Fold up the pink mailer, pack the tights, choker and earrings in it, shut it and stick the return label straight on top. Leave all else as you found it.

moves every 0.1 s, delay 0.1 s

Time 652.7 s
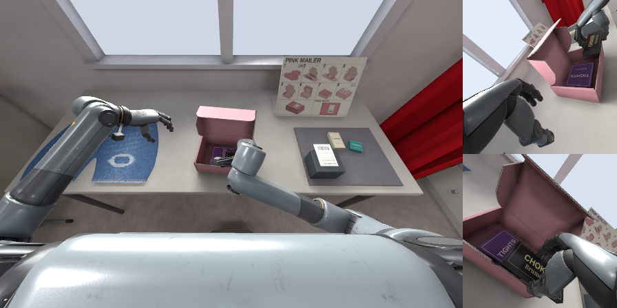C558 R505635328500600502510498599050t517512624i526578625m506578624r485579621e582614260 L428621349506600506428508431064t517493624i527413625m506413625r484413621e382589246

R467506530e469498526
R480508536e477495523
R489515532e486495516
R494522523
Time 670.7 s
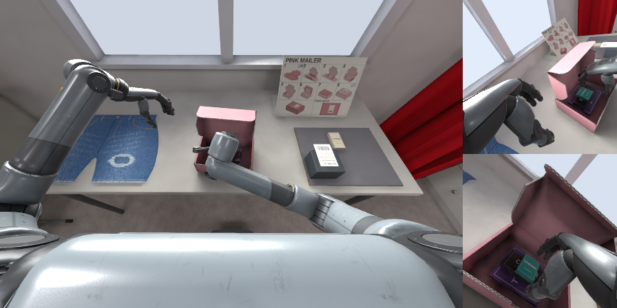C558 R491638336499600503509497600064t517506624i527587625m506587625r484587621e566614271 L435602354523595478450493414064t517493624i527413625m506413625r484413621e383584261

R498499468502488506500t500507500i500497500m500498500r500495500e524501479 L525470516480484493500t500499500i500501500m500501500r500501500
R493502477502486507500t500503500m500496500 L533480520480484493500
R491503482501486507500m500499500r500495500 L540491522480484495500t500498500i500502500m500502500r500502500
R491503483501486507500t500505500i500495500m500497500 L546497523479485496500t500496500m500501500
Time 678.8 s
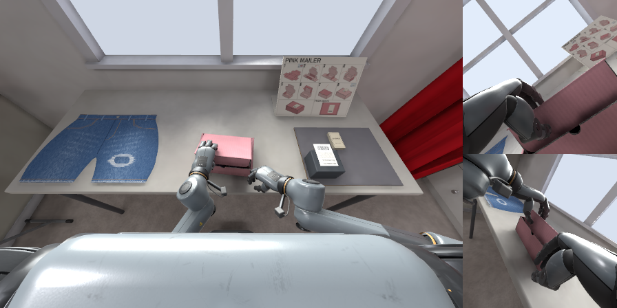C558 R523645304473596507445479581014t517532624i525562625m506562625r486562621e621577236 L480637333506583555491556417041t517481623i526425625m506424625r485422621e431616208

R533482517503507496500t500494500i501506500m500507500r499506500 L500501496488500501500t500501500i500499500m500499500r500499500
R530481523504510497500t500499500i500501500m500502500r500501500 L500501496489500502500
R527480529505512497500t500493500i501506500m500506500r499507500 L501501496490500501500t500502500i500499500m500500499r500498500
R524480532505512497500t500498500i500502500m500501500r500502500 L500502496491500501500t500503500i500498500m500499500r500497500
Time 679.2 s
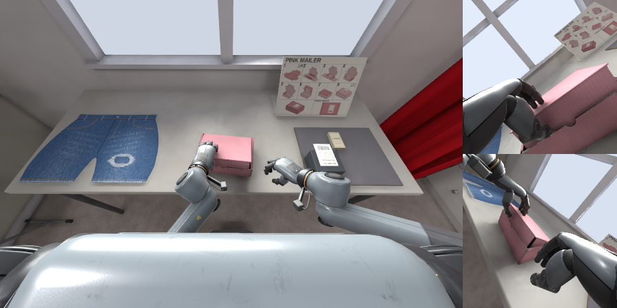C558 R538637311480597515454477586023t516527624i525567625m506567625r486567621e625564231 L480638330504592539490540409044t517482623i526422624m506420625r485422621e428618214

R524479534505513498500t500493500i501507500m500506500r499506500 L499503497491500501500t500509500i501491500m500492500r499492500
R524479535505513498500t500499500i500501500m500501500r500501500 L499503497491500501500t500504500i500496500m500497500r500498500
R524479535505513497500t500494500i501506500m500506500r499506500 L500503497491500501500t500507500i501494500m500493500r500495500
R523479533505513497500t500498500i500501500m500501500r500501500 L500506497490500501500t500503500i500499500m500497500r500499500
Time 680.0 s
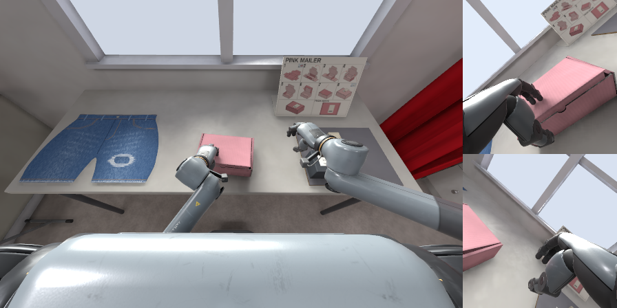C558 R559620339494594533485467593045t516516624i526578625m506578625r485578621e626562236 L480642327501599512489512401070t517495623i527411625m506406624r484411621e431620222

R500500500
Lm500500501
Lm500502500
L500503500m500503500
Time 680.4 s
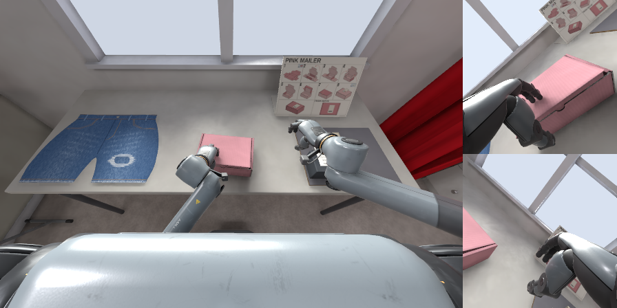C558 R560620340495594534485466593051t516513624i527581625m506581625r484581621e626562237 L480642327501599511489511401075t517498623i528409625m506403624r483409621e431621223

L500506500m500503500
L499507499m500503500
L499507499m500504501
L500508500
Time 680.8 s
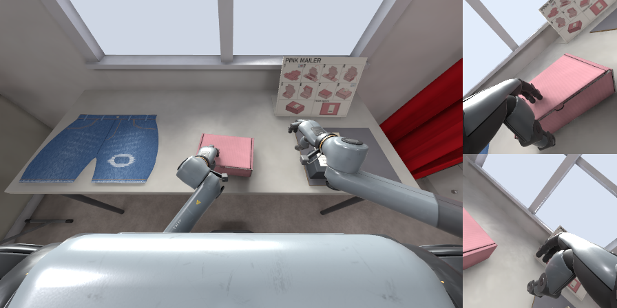C558 R560620340495594534485466593051t516513624i527581625m506581625r484581621e626562237 L480644326501599511489511401075t516498623i528409625m506404624r483409621e431620222

L500508500m500505501
L500509499
L500511499m500504501
L500513499
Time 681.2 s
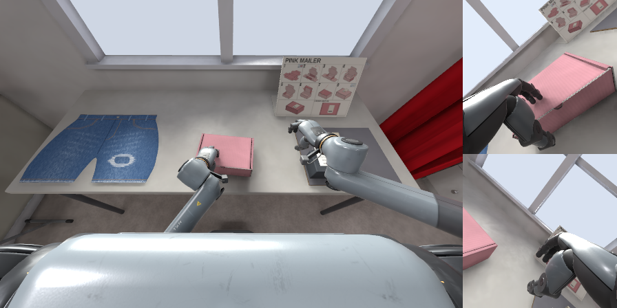C558 R560620340495594534485466593051t516513624i527581625m506581625r484581621e626562237 L479646327501599513489513401074t516498623i528409625m506406624r483409621e431620222

L500513499
L500514499m500504502
Lm500505502
L499515499
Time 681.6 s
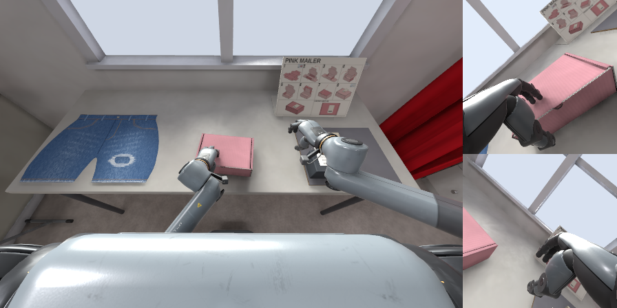C558 R560620340495594534485465593051t516513624i527581625m506581625r484581621e626562238 L480646328501599515489515402074t516498623i528409625m506406623r483409621e430620221

hold
L499516499
Lm500505503
hold
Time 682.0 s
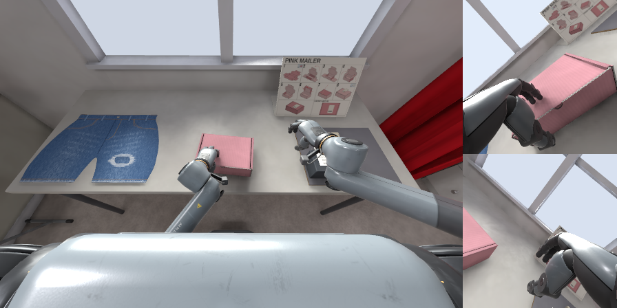C558 R560619341495594534485465593051t516513624i527581625m506581625r484581621e626562238 L479646328502599516489516402074t516498623i528409625m506407623r483409621e430620221

L500516499m500506503
L500517499
Li500501500
Lm500505503
hold
Lm500505504
hold
L499515499
L499507499
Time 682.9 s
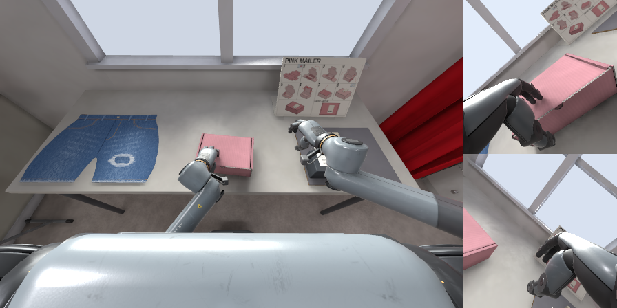C558 R560619341495594534485465593051t516513624i527581625m506581625r484581621e626562238 L480646328501599517489517402073t516498623i528409625m506407625r483409621e430620221

L499494501
L495476505494502500500m500506502
L490459509497505499500t500498500i500501500m500500499r500501500
L487459516500513498500m500499497
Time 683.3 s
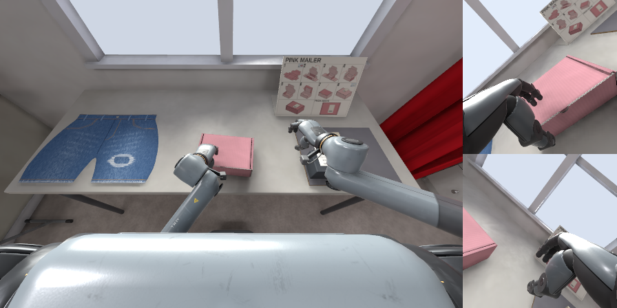C559 R560620340495594534485466593051t516513624i527581625m506581625r484581621e626562237 L478639328502599511487511402071t516498623i528409625m506412628r483409621e431621223

L485469523501522497500t500497500i500502500m500500497r500502500
L485477527502526496500t500495500i500503500r500502500
L486482528503527496500t500497500m500502500r500503500
L487484527503527496500t500495500i500503500
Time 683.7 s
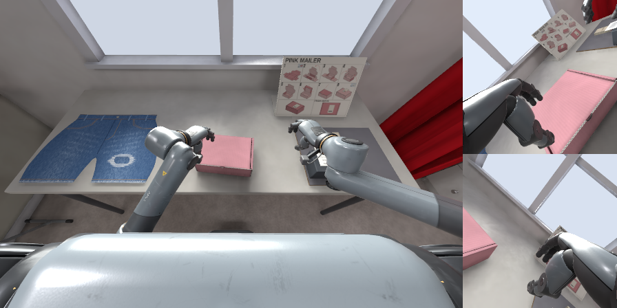C558 R560619340495594534485466593051t516513624i527581625m506581625r484581621e626562237 L472626338509599512456515411066t517494623i527412624m506412624r484411621e422620237

L488484525503526496500t500499500m500502500r500502500
L489487522502522496500i500501500
L491490518502518496500t500501500
L495494510501510498500
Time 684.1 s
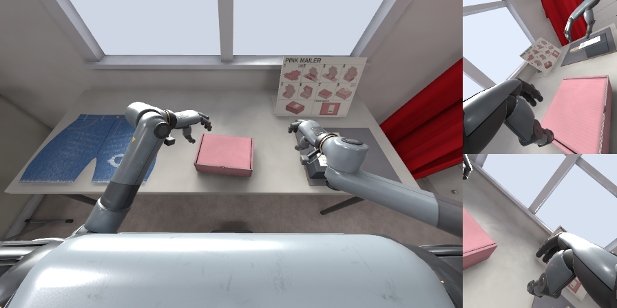C558 R560620340495594534485466593051t516513624i527581625m506581625r484581621e626562237 L467620349518598510428520433062t517492623i527414624m506413625r484413621e410614252

hold
L500500500
hold
B500500499
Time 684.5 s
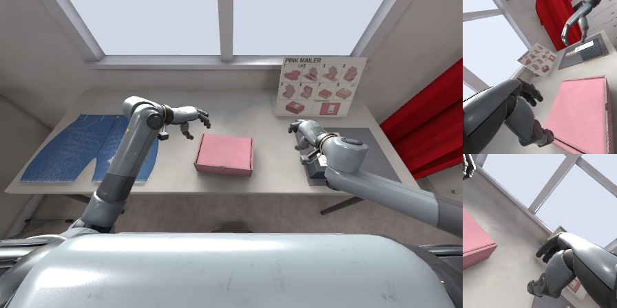C558 R560620340495594534485466593051t516513624i527581625m506581625r484581621e626562237 L466618350520598510425521438062t517492623i527414624m506414625r484413621e408612256

B500500493
B500500480
B500500465
R502500499 L502500499500501500500 B500500451
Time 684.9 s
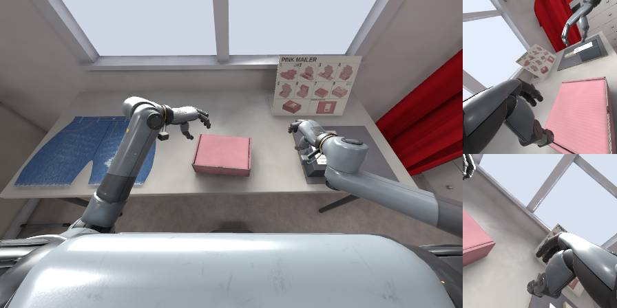C558 R560620340495594534485466593051t516513624i527581625m506581625r484581621e626562239 L467619350520597510425522438062t517492623i527414624m506414625r484413621e408612254

B500500441
L501500500 B500500434
R501500500500501500500 B500500430
L500500500 B500500427
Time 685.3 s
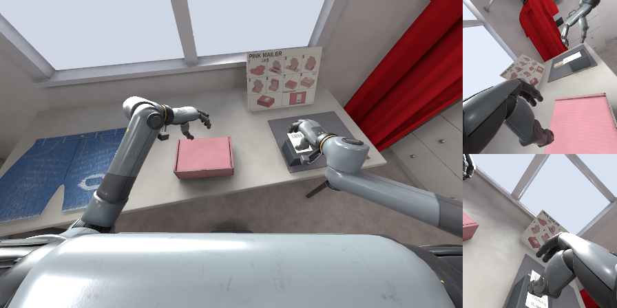C558 R560620340495594534485466593051t516513624i527581625m506581625r484581621e625561240 L467619350520598510424522438062t517492623i527414624m506414625r484413621e407612253

R500500499 B500500427
B500500430
B500500436
B500500445
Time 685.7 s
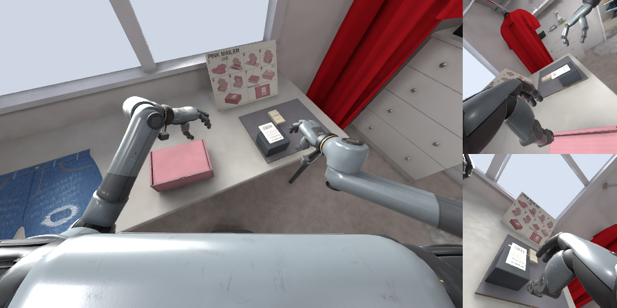C558 R560620340496594534486466593051t516513624i527581625m506581625r484581621e625562240 L467619350520598509424521438062t517492623i527414624m506414625r484413621e407612253

B500500457
R498499501 B500500470
B500500484
R498500501500499500500 L498500500 B504500496
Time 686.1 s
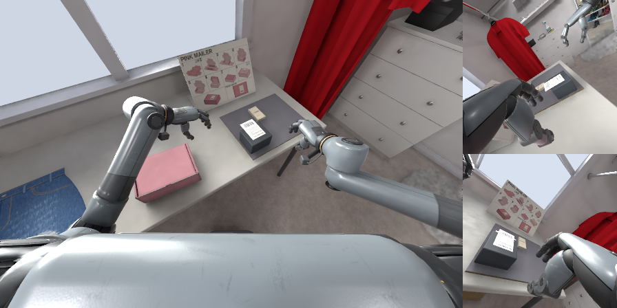C558 R560619340495594534486466593051t516513624i527581625m506581625r484581621e625562238 L467619350520598510424521438062t517492623i527414624m506414625r484413621e408612255

B515500501
B530500501
B542500500
B546500500
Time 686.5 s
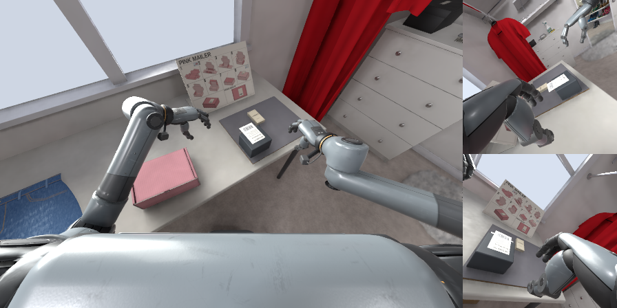C558 R560619341495594535485465593051t516513624i527581625m506581625r484581621e626562236 L466618351520597510424522438062t517492623i527414624m506414625r484413621e408612255

B542500500
B530500500
B514500499
hold
